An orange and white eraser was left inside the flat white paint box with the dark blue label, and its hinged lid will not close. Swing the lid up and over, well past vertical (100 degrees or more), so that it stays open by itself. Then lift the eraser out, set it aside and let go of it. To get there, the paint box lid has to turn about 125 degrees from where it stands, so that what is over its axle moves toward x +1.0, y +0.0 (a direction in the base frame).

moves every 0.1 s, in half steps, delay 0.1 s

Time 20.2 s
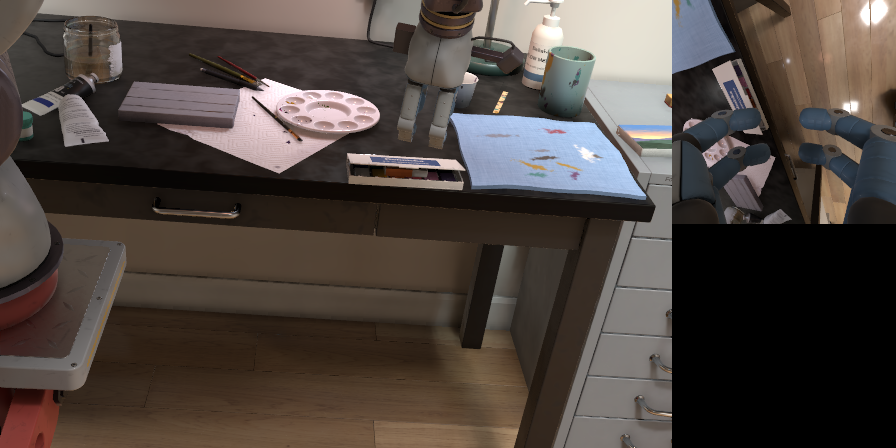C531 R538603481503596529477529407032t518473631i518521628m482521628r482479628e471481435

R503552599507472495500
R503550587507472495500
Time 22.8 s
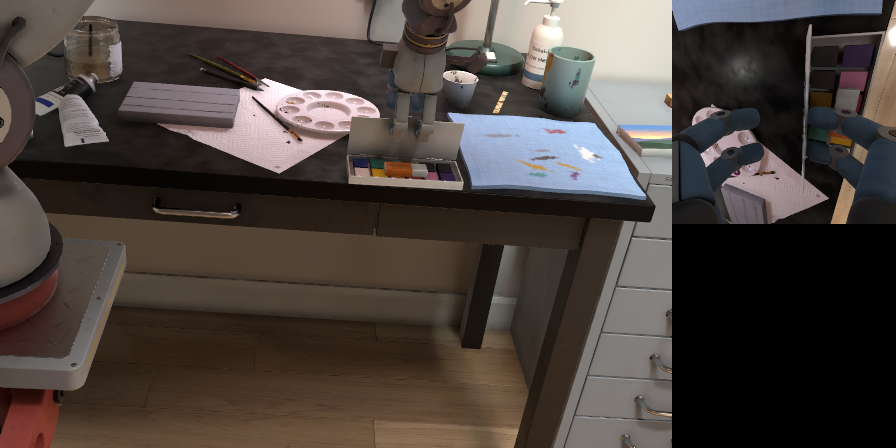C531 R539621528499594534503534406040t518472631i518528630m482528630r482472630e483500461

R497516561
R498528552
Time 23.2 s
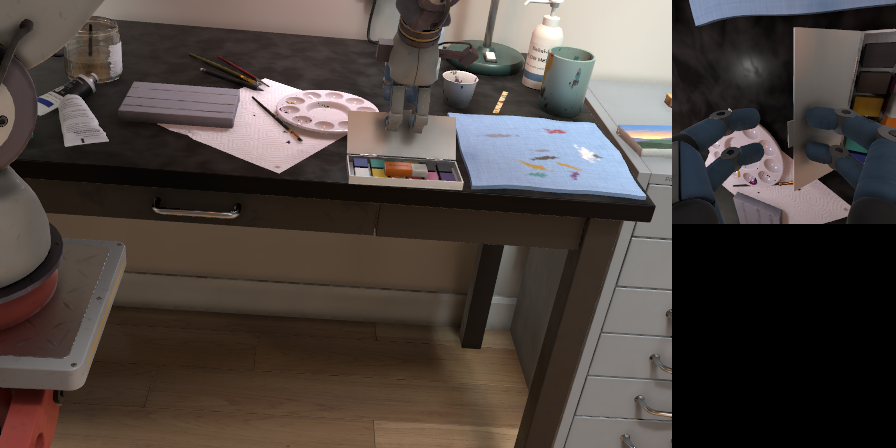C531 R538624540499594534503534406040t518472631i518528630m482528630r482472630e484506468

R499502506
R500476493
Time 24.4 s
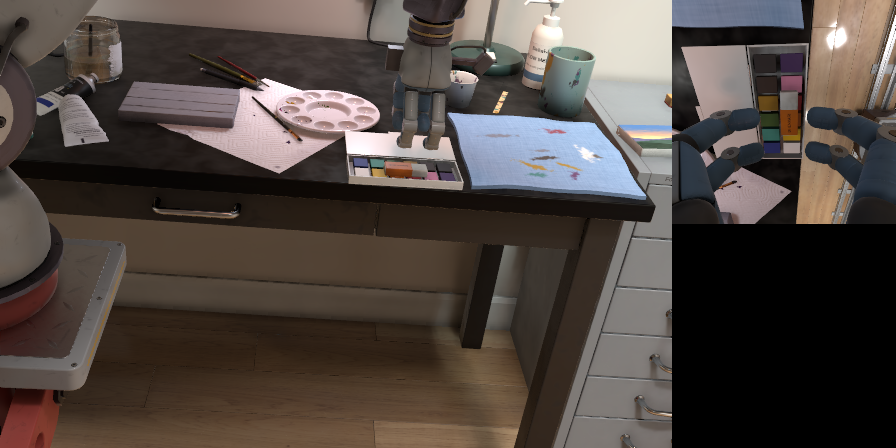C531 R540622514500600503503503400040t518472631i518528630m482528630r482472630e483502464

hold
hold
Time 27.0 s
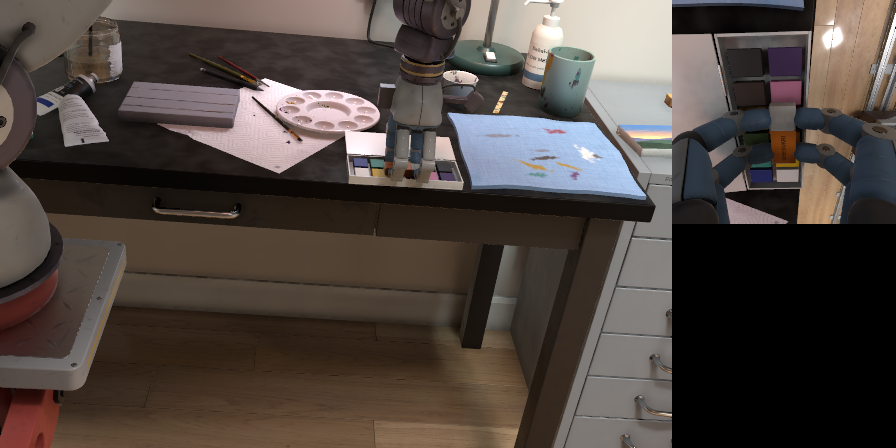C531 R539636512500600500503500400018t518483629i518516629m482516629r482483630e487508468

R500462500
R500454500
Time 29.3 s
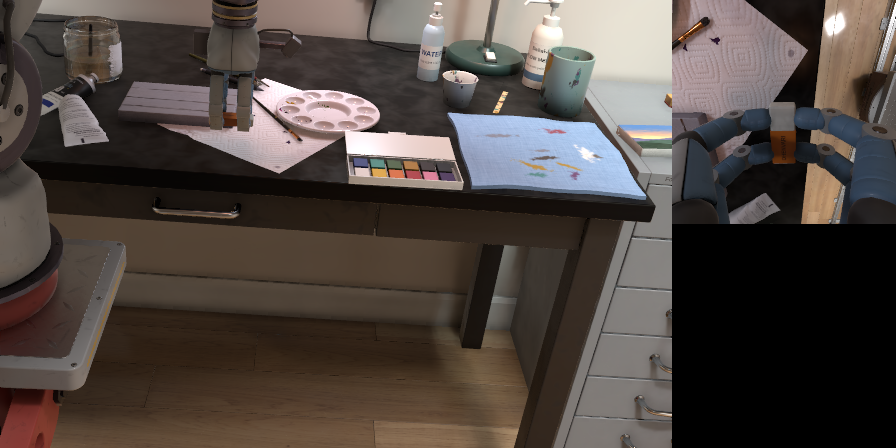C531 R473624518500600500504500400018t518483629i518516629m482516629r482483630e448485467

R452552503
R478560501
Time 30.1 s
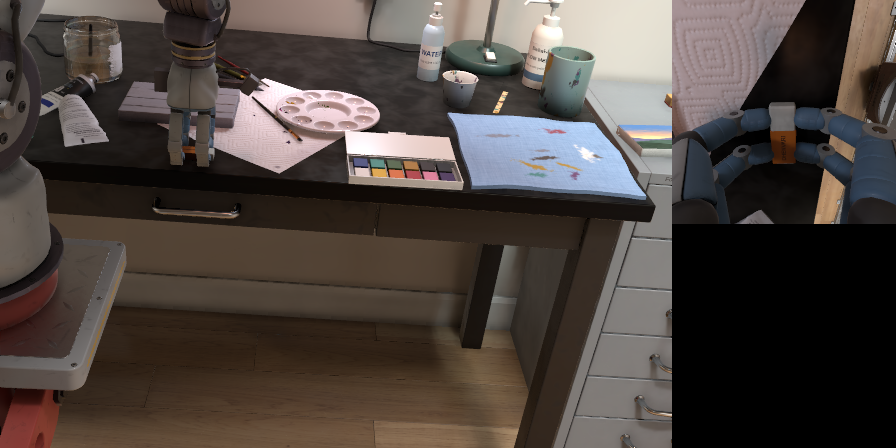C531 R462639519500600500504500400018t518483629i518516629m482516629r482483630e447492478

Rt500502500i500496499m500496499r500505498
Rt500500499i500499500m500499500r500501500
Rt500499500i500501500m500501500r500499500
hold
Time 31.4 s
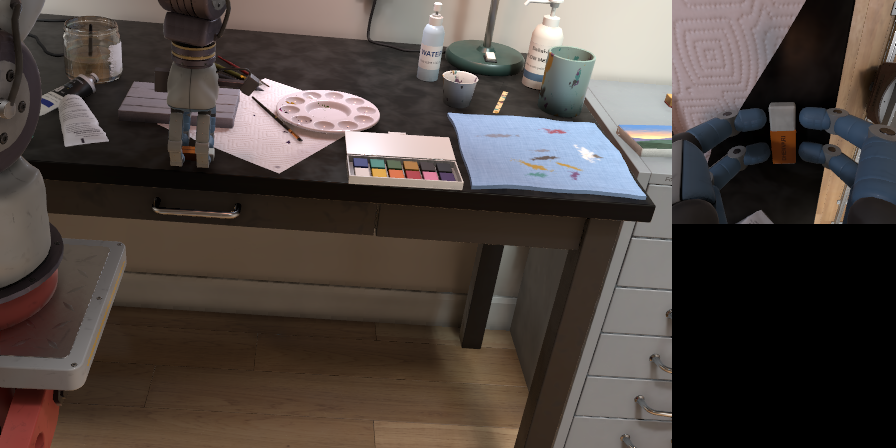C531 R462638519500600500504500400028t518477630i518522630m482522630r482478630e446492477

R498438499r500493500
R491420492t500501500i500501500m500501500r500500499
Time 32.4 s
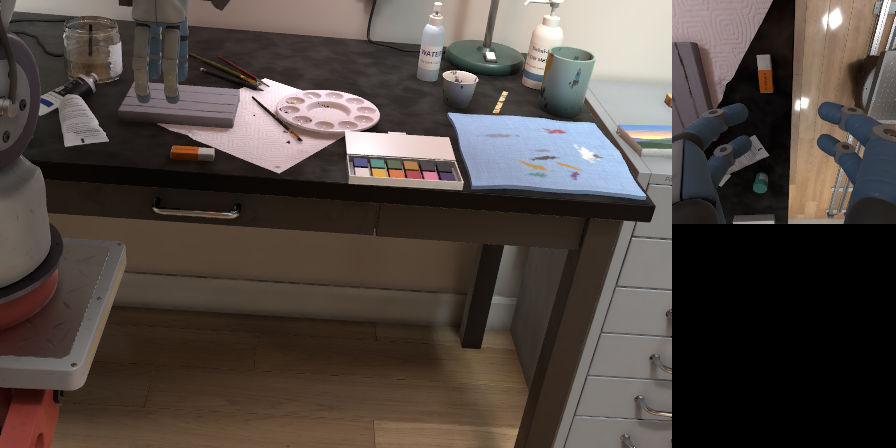C531 R453607511500600500503500400066t518459643i518540642m482542644r482458643e434474450

hold
Rt500501499
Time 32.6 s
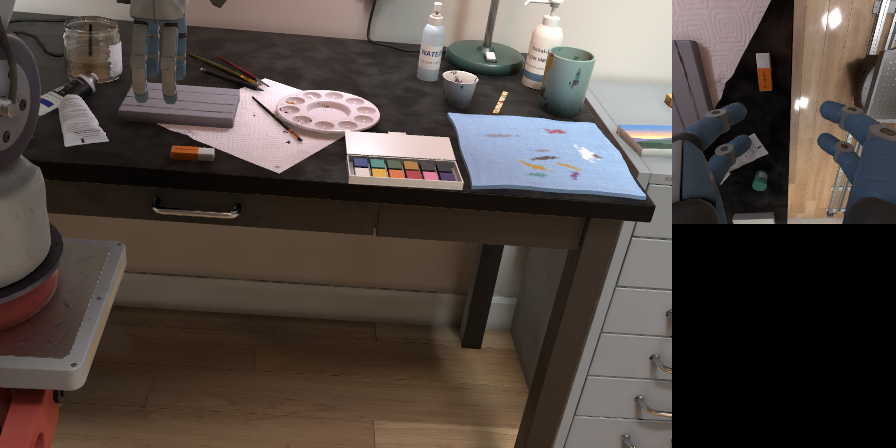C531 R453606511500600500503500400071t518456646i518543645m482543646r482457645e434474449

hold
hold
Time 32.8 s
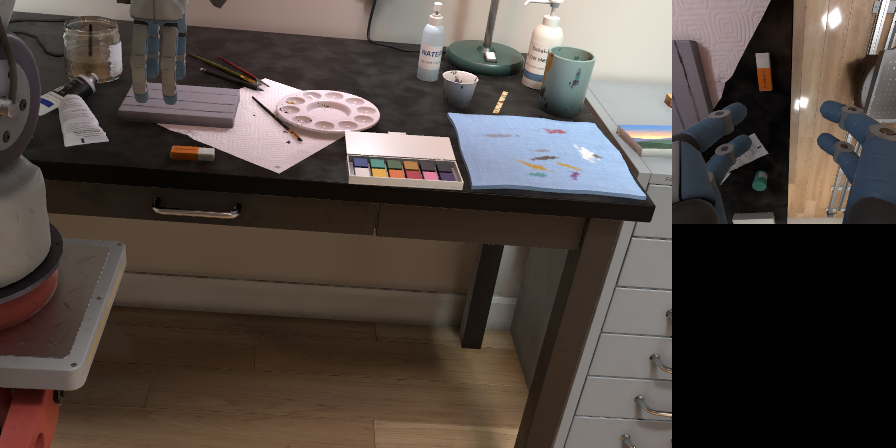C531 R453606510500600500503500400070t518457646i518543645m482543646r482457645e434474449

hold
hold
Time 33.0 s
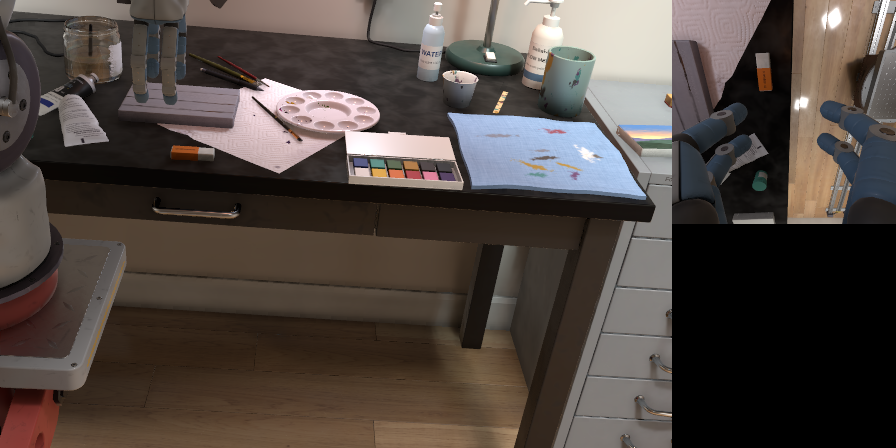C531 R453606511500600500503500400070t518457645i518543645m482543646r482457645e434474449

hold
hold
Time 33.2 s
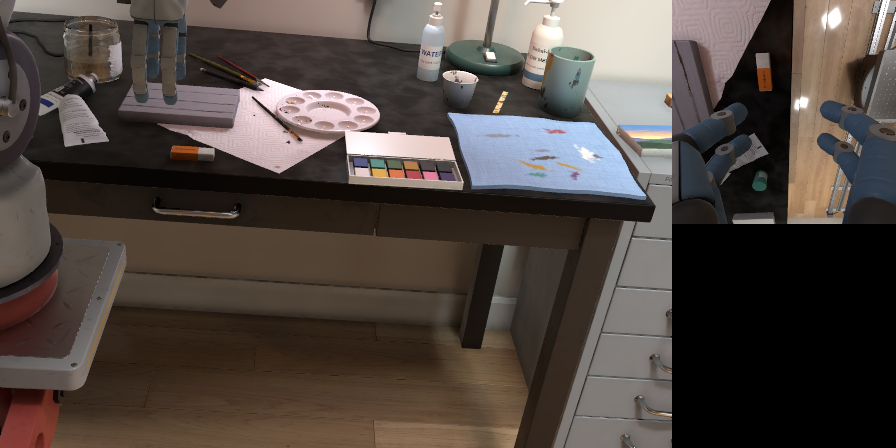C531 R453606511500600500503500400070t518457645i518543645m482543646r482457645e434474449

hold
hold
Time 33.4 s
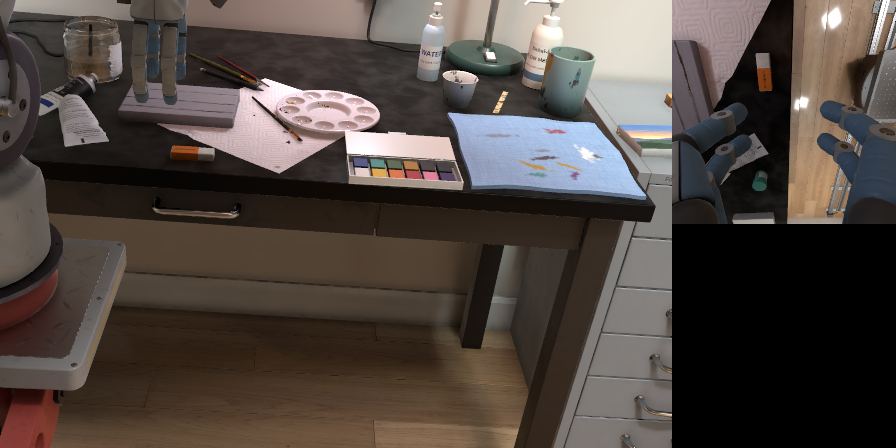C531 R453606511500600500503500400070t518457645i518543645m482543646r482457645e434474449

hold
hold
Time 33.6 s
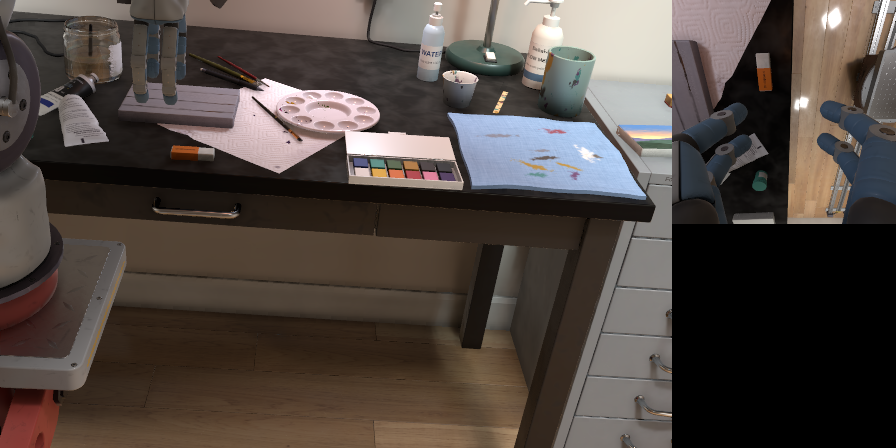C531 R453606511500600500503500400070t518457645i518543645m482543646r482457645e434474449

done
